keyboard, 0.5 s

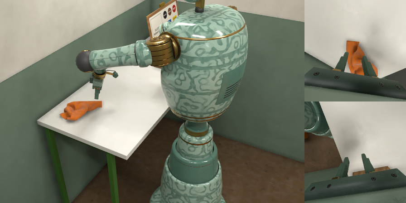R 78 913 1694, 0 100 0, -88 0 48, 38. L -301 989 1494, -18 98 8, -3 7 -100, 42. Base. Camera 1075, 0 57 82, 100 0 0

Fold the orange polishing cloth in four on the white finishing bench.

L> d4 f13 w27 k3 q5 l9 x3
